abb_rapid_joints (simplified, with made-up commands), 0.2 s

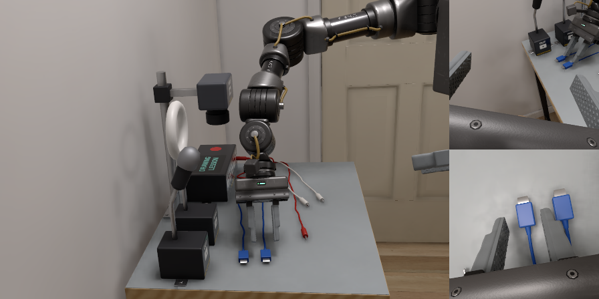R joints 84 22 -114 76 -29 8 -99, 646 -83 43, 22 52 -83, 92 -39 0, 36. L joints 22 48 -7 134 -51 -19 -126, 523 219 282, 71 -66 -25, -69 -59 -42, 110. Torso joints 748. Camera 1039 743 578, -34 -87 -35, -92 38 -7
T_ROB_R: MoveAbsJ [84.3,22.1,-114.4,75.7,-29.1,7.6,-99.5], v10, fine, tool0;
T_ROB_R: g_MoveTo 36.2;
T_ROB_L: MoveAbsJ [21.9,48.5,-6.8,133.6,-51.4,-19.5,-125.9], v10, fine, tool0;
T_ROB_L: g_MoveTo 110.0;
Set_torso [747.8];

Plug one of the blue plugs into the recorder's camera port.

T_ROB_R: MoveAbsJ [82.2,20.1,-114.6,72.4,-28.2,7.6,-99.8], v100, fine, tool0;
